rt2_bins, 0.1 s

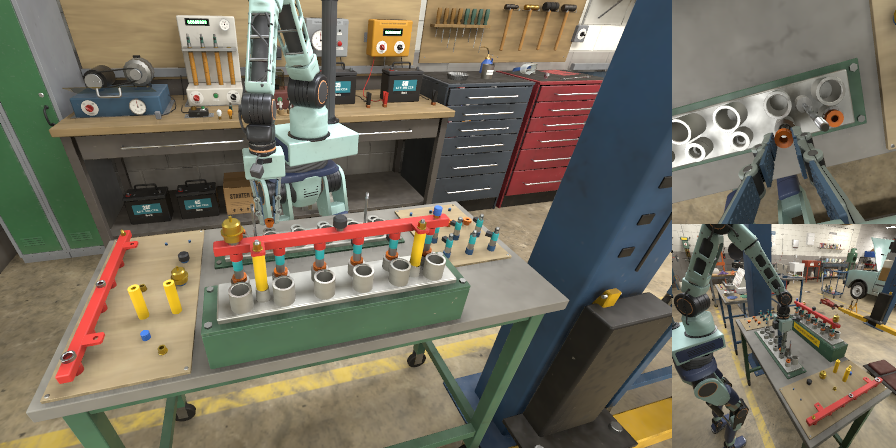R 339 -271 86, -1 0 -100, -25 -97 0, 24. Base. Camera 1110 -516 567, -73 43 -54, 49 87 3

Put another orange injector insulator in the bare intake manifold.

0 128 127 128 128 128 128 220 128 128 128
